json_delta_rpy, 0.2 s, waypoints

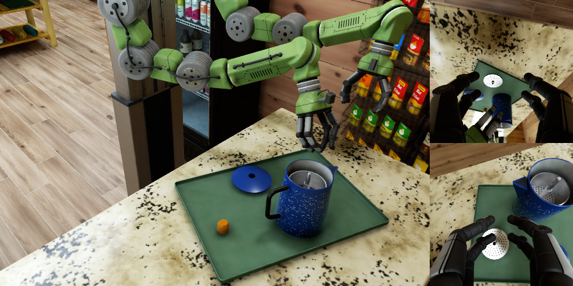R 645 -6 149, 53 -22 -82, -39 -92 0, 21, tips 18 -18 147, 18 18 147, -18 19 147, -18 -18 146. L 648 215 191, 3 -34 -94, 100 8 0, 77, tips 18 47 147, 18 -46 147, -18 -46 147, -18 46 147. Base. Camera 962 -796 730, -54 60 -59, 74 68 2

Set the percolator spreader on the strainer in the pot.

{"right": {"position": {"x": -8.8, "y": 24.1, "z": -39.9}, "rotation": {"roll": 0.2, "pitch": 0.0, "yaw": 0.0}, "thumb": {"thumb_x": 0.0, "thumb_y": 0.2, "thumb_z": -0.2}, "index": {"index_x": 0.0, "index_y": -0.2, "index_z": -0.1}, "middle": {"middle_x": 0.0, "middle_y": -0.1, "middle_z": 0.1}, "ring": {"ring_x": 0.0, "ring_y": -0.4, "ring_z": 0.5}}, "left": {"position": {"x": 0.0, "y": -0.1, "z": 0.1}, "grip": 0.62, "thumb": {"thumb_x": 0.0, "thumb_y": 0.3, "thumb_z": -0.8}, "index": {"index_x": 0.0, "index_y": -1.0, "index_z": -0.5}, "middle": {"middle_x": 0.0, "middle_y": -1.0, "middle_z": -0.5}, "ring": {"ring_x": 0.0, "ring_y": 1.0, "ring_z": -0.5}}, "base": {"forward": -0.1, "left": 0.0, "turn_left": 0.0}}
